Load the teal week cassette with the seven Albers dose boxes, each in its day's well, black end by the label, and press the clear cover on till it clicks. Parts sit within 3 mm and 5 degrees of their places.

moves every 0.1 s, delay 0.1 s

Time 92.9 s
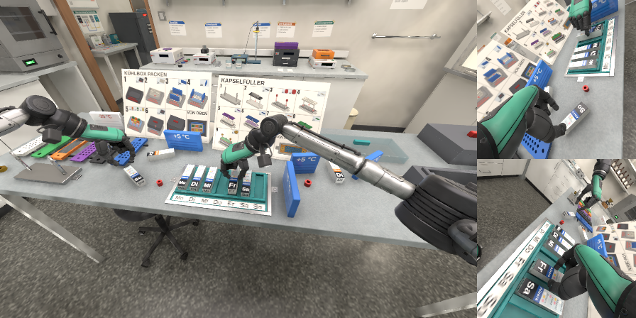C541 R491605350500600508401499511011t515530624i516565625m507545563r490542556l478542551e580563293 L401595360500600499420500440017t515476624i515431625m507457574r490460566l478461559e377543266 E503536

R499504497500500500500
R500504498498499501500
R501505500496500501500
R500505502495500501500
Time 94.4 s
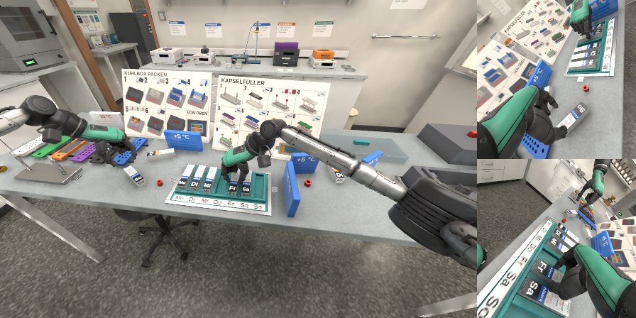C541 R491609350499600502401499512013t515528624i515567625m507545563r490542556l478542551e578565293 L401595360500600499420500440026t515481624i515425625m507456574r490460566l478461559e377543266 E503536

hold
hold
hold
R501497500t500498500
R500491501
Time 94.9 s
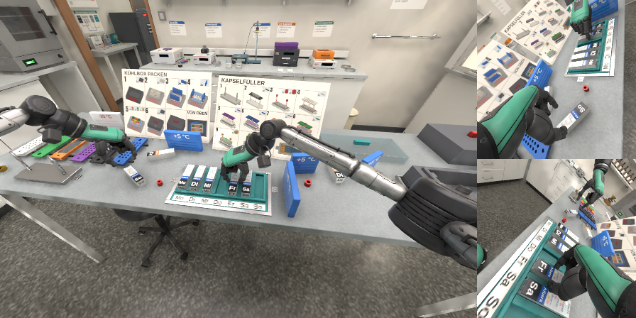C541 R491609350499600502401499512014t515528624i515568625m507545563r490542556l478542551e578565293 L401595360500600499420500440026t515482624i515425625m507456574r490460566l478461559e377543266 E503536

R500484501 L500502500501498500500
R500481500m500500501 L500505499501494500500
R501476499t500499500m500499505r500498503l500499501 L500510499500491500500
R503468499500501500500i500501500m500498507r500498506l501498505 L500513499500488500500
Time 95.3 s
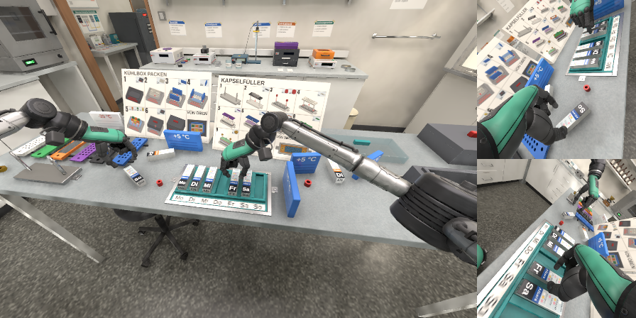C541 R492602350499600502401499512016t515526624i515568625m507545564r490542556l478542551e578563293 L401596360500600500424500435026t515482624i515425625m507456574r490460566l478461559e376543264 E503536

R511463499500504501500t500498500m499499507l500498504e512483501 L500513499500488500500
R523462499500507500500m499500506l501499506 L501511499500489500500
R536468499499511500500m500500502r500500502 L501507499501493500500
R546478498499513500500m500500502r500500502l501499504 L501503500501497500500
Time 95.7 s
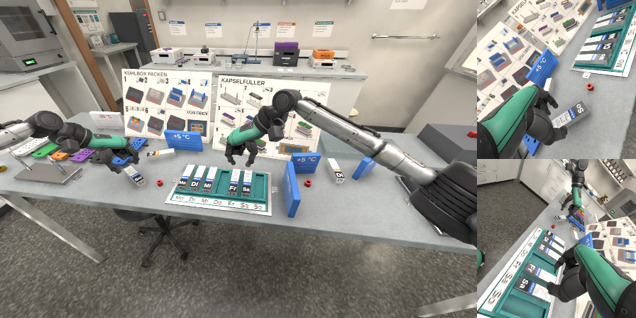C541 R501586350499600502402499521017t515524624i516569625m506543572r490540562l479540557e587556292 L401602360500600500436500423026t515482624i515425625m507456574r490460566l478461559e375543261 E503536

R551488498499515500500i499500501m500500502r500500502l500500502 L500500500
R553495498499516500500r500500502l500500501
R553499498499516500500r500500502
R553499498499515500500
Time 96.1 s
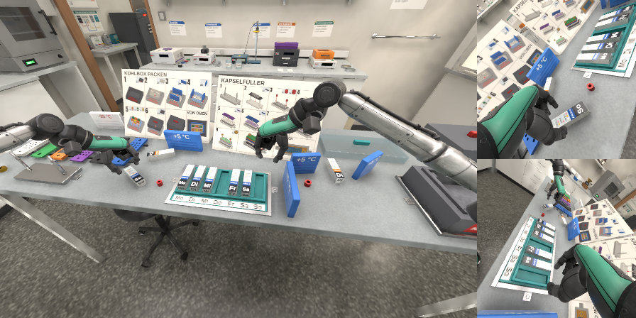C541 R522583350499600501410499543017t515524624i515570626m506543574r490540565l478539559e602555281 L401602360500600501436501423026t515482624i515425625m507456574r490460566l478461559e375543261 E503536

R553500498499515500500r500500501e529493471
R551501499499515500500e526491471
R546502499499514500500
R539503499500511499500
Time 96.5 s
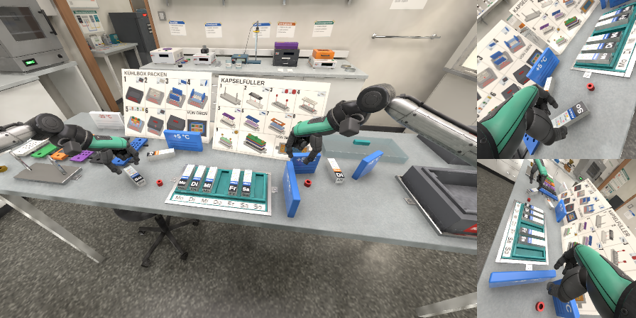C541 R544584350499600500421499561017t515524624i515570626m506543574r490540566l479539559e613552269 L401602360500600501436501423026t515482624i515425625m507456574r490460566l478461559e375543261 E503536

R528506499500508499500
R518509499499505500500
R509508500499503500500
R504504500
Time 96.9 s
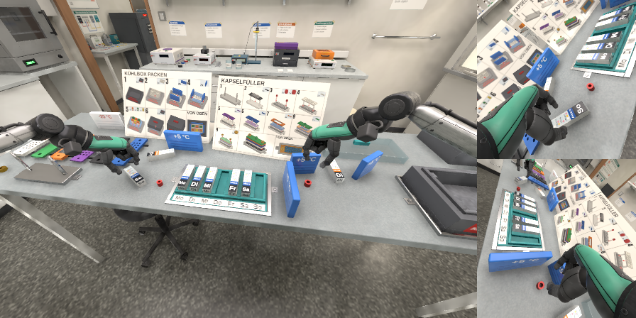C541 R552587350499600500427500568017t515524624i515570626m506543574r490540566l479539559e616552264 L401602360500600501436501423026t515482624i515425625m507456574r490460566l478461559e375543261 E503536

hold
hold
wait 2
L503504498
L506508497
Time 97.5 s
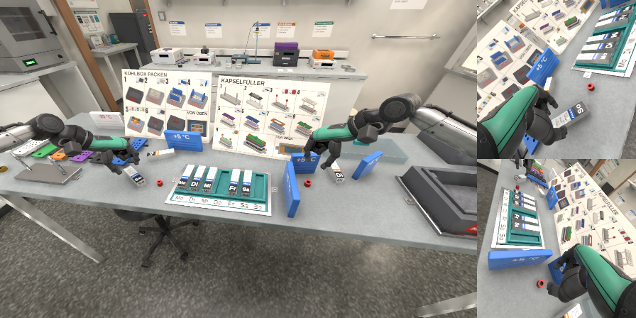C541 R553587350500600500427500568017t515524624i515570626m506543574r490540566l479539559e616552264 L401602360500600501436501423026t515482624i515425625m507456574r490460566l478461559e375543261 E503536

L506511497
L503512499499501500500
L501514499
L501512500
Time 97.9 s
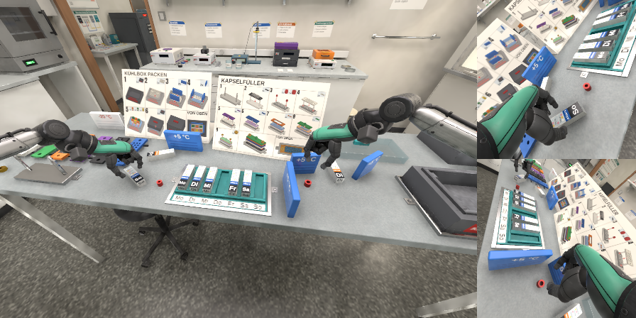C541 R553587350500600500427500568017t515524624i515570626m506543574r490540566l479539559e616552264 L403607359500600500436500424026t515482624i515425625m507456574r490460566l478461559e375545261 E503536

L500508500
hold
hold
hold
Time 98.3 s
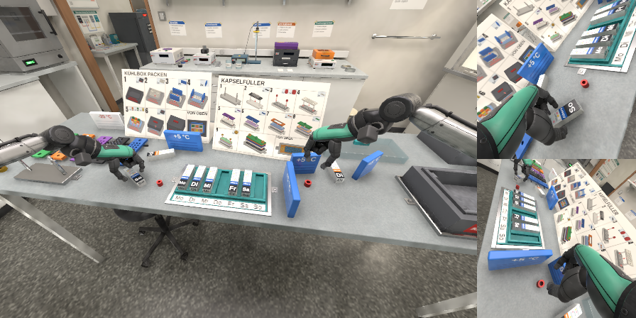C541 R553587350500600500427500568017t515524624i515570626m506543574r490540566l479539559e616552264 L403610359500600500435500424026t515482624i515425625m507456574r490460566l478461559e375545262 E503536

hold
Lt500494500i500506500
Lt500488500i500511500
Lt500488500i500512500
Lt500496499i500504499
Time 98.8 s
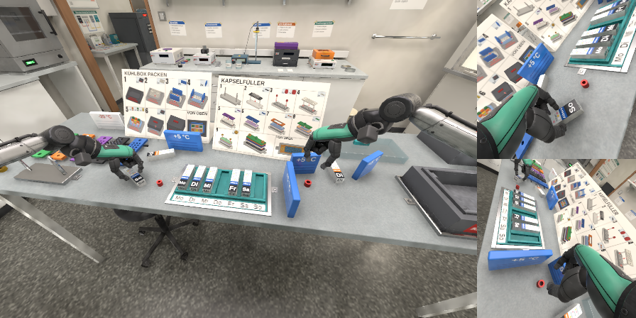C541 R553587350500600500427500568017t515524624i515570626m506543574r490540566l479539559e616552264 L403610359500600500435500424015t515474624i515432626m507456574r490460566l478461559e375545262 E503536

Lt501492498i502509498m500500498r500500498l501500498
Lt501487496i502513496m500500497r500500497
L500495500i502513496m500500497l501500497
L500487500t501486496i501513496m500500497r500500497
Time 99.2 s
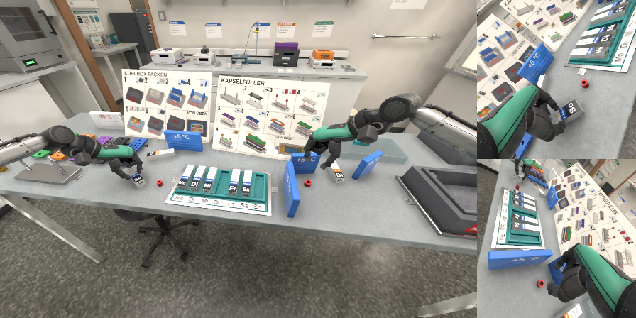C541 R553587349500600500427500568017t515524624i515570626m506543574r490540566l479539559e616552264 L403609359500600500435500424011t515471624i515435625m507456571r490460563l479461557e375545261 E503536

L502476500m500500497r500500497l500500498
L505467499500501500500m500500497r500500497l500500498
L514462498500503500500m500500497r500500497l500500498
L527461497500507500500
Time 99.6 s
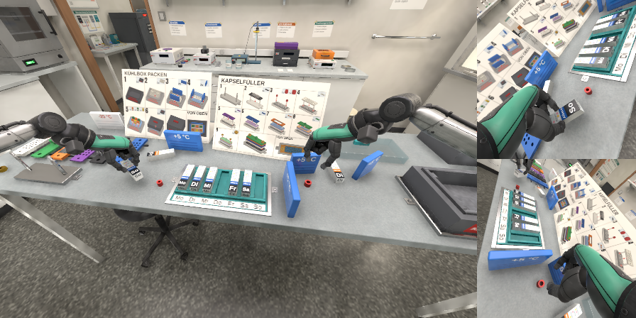C541 R553587350500600500427500568017t515524624i515570626m506543574r490540566l479539559e616552264 L404599359500600500435500424010t515471624i515436625m507456568r490460560l479460555e375543261 E503536

L540467496500510500500m500500497r500499497l500499498
R500500500 L549479494500513500500e505497512
L555490493500514500500m500500497l500499498e507498516
L556496494499515500500m500499498r499499499e510500520
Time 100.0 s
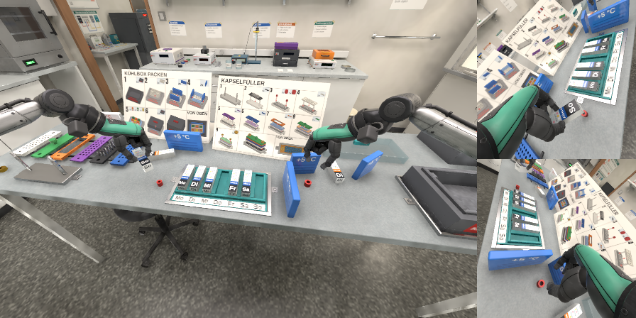C541 R553587349500600500427500568017t515524624i515570626m506543574r490540566l479539559e616552264 L422588357500600500424500435010t515471624i515436625m507456565r490459557l479459552e376542263 E503536

L556499494499515500500e512503522
L556500493500514499500e513503522
L557500493500514499500r500499499l500499499e515503523
L557499493500515500500e520502528
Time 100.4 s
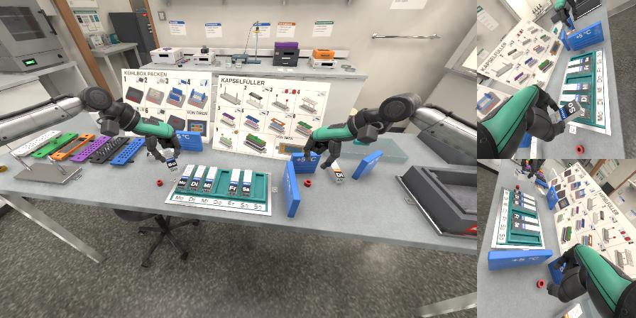C541 R553587349500600500427500568017t515524624i515570626m506543574r490540566l479539559e616552264 L445587355500600500412500452011t515471624i515436625m507455563r490458557l478459551e380542272 E503536

L556499493500515500500e522503528
L556500494500514500500e524503527
L556500494500514499500e527504527
L556499493501514499500e530503527
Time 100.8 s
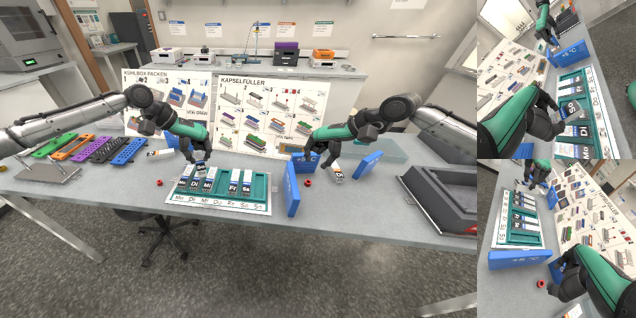C541 R553587349500600500427500568017t515524624i515570626m506543574r490540566l479539559e616552264 L469587352499600500404499472011t515471624i515436625m507455563r490458556l478458551e390543284 E503536

L556500493501515500500e534502527
L556500494500515500500e538502526
L556503493500514500500e540503524
L555507493500513499500e542505521
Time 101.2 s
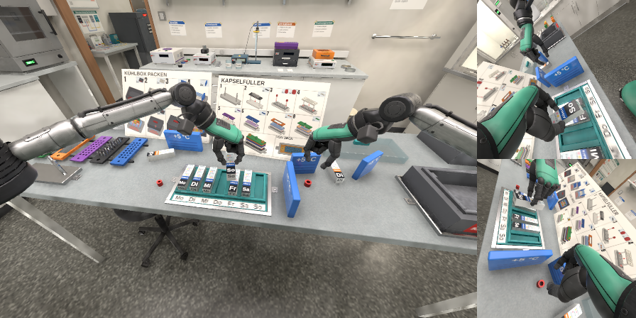C541 R553587349500600500427500568017t515524624i515570626m506543574r490540566l479539559e616552264 L496588350499600500400499496011t515471624i515436625m507455563r490458556l478458551e408544298 E503536

L547515494501512499500e538508516
L535522496501509499500
L520526497501505500500
L509523499500502500500
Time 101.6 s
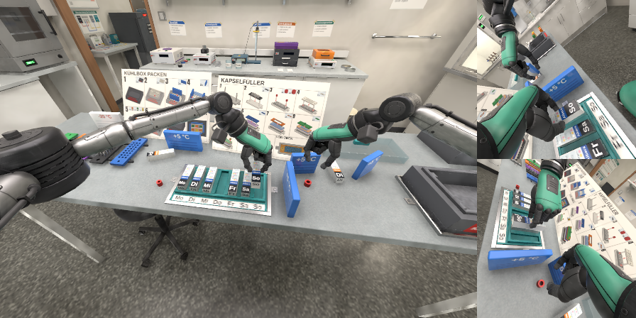C541 R553587349500600500427500568017t515524624i515570626m506543574r490540566l479539559e616552264 L511596348499600500400499510011t515471624i515436625m507455563r490458556l478458551e421548303 E503536

L502516500
hold
hold
hold
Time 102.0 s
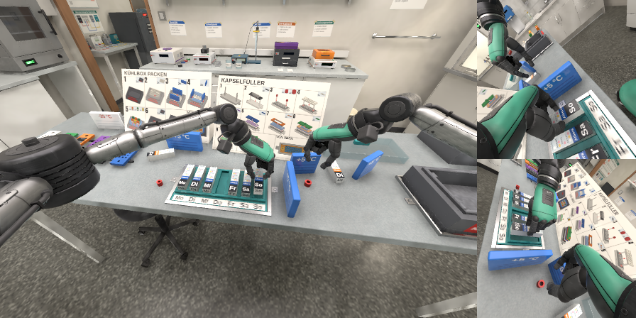C541 R553587349500600500427500568017t515524624i515570626m506543574r490540566l479539559e616552264 L512600348500600500400500510011t515471624i515436625m507455563r490458556l478458551e422551303 E503536

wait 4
L502503501503501499500
L504507502505502499500
L504509502505502500500
L503509502504501500500
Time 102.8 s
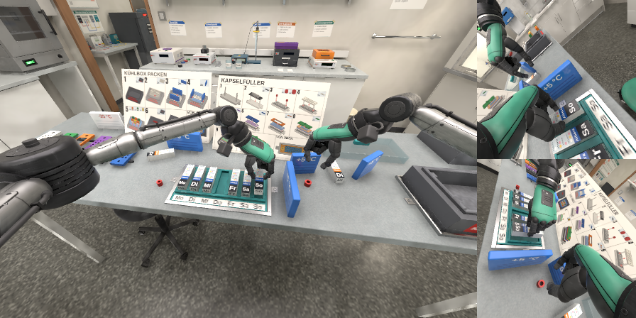C541 R553587349500600500427500568017t515524624i515570626m506543574r490540566l479539559e616552264 L513602349501600503401500511011t515471624i515436625m507455563r490458556l478458551e422551303 E503536

L501509501503501500500
L500508500
L500506498
L500504497
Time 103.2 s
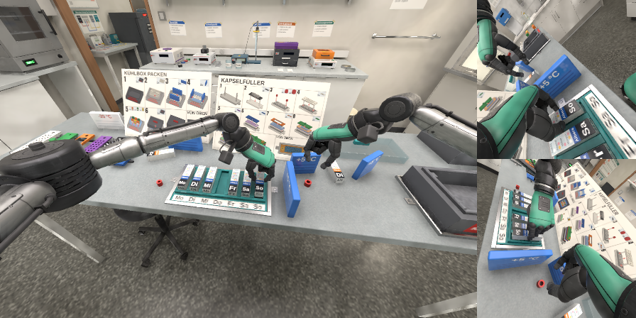C541 R553587349500600500427500568017t515524624i515570626m506543574r490540566l479539559e616552264 L513606349500600508401499513011t515471624i515436625m507455563r490458556l478458551e423553303 E503536

L500504498498500500500
L500505500495500500500
L500505502495500500500
L500505502496500501500
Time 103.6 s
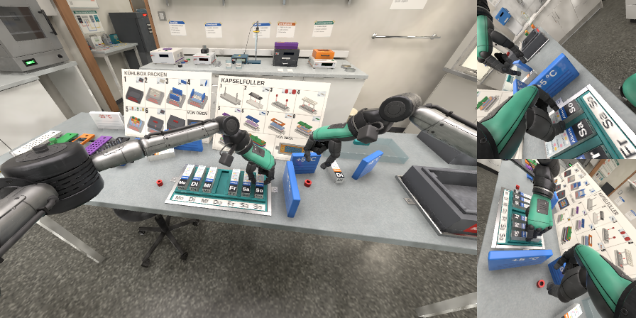C541 R553587349500600500427500568017t515524624i515570626m506543574r490540566l479539559e616552264 L513608349500600503401500513011t515471624i515435625m507455563r490458556l478458551e424555303 E503536

L500503501
hold
hold
hold
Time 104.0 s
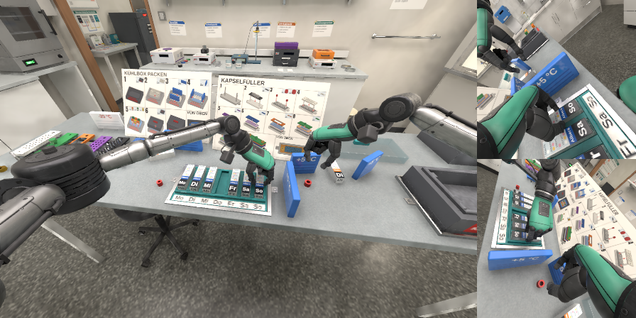C541 R553587349500600500427500568017t515524624i515570626m506543574r490540566l479539559e616552264 L513609349499600501401499513011t515471624i515436625m507455563r490458556l478458551e425555303 E503536

hold
Lt501493499i501506499
Lt500499500i500500501
Lt500501500i500499500
Lt500502500i500499500
Li500499499
hold
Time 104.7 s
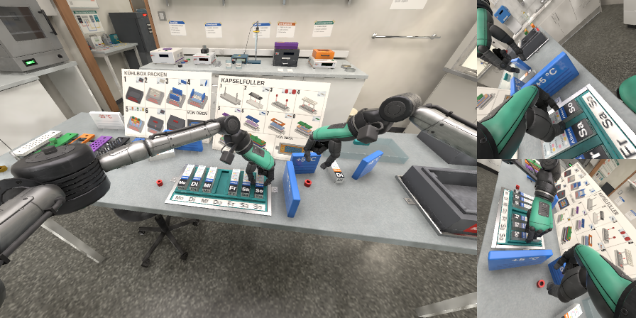C541 R553587349500600500427500568017t515524624i515570626m506543574r490540566l479539559e616552264 L513609349499600501401499513014t515473624i515433625m507455563r490458556l478458551e425555303 E503536

Lt500502500i500499500
hold
L500496501
L500491501
R503498500500499500500 L500484500t500502500e498490502
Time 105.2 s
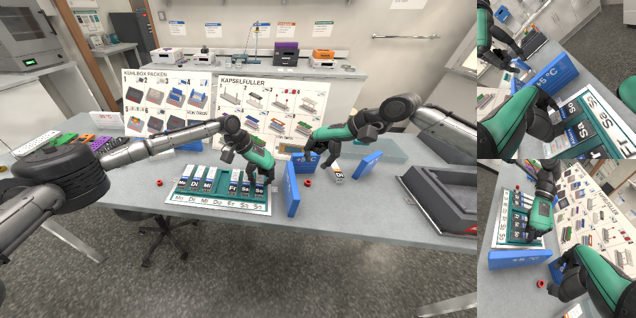C541 R553587349500600500427500568017t515524624i515570626m506543574r490540566l479539559e616552264 L513608349499600501401499513015t515474624i515432625m507455563r490458556l478458551e426555303 E503536

R510495499500496500500 L499479499t500501500i500499500m500501504r500502502l500501501
R518491498500493500500 L494473500500497500500m500500506r500502506l501502505
R525489498501491500500 L485468501500492500500m499500506l500501504
R528487498500490500500 L471469502499485500500m499500502l500500504
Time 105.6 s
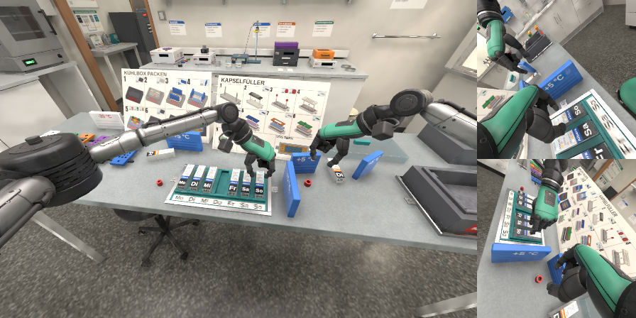C541 R559584349500600500421500561017t515524624i515570626m506543574r490540566l479539559e617551262 L511597349499600501400499508017t515475624i515431625m507456569r490460561l478460554e421549303 E503536

R530487498500489500500 L458475502499479499500m500500502r500500502l501501504e455484484
R529486498500489500500 L453483503500476499500m500500502r500500502l501501504
R527487498500489500500 L456491502499478500500r500500502l501501503
R524489498500491500500 L462496502499480500500m500500502r500500502
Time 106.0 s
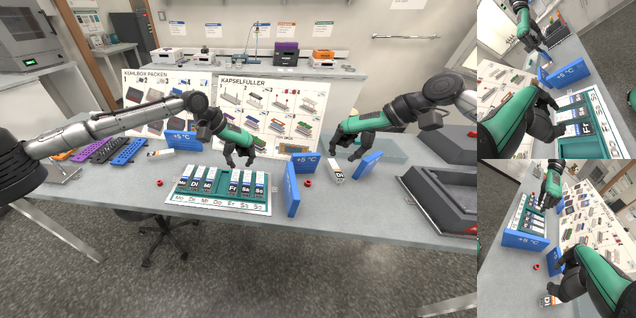C541 R570580349500600500413500550017t515524624i515570626m506543574r490540566l479539559e618549261 L495589350500600501402501480017t515475624i515431625m506456571r490460563l479461558e407544298 E503536

R520492499500493500500 L465497502499482500500m500500502r500500502
R513495499500495500500 L465497502500482500500m500500502r500500502
L464497502500482500500m500500502
L464497502499482500500
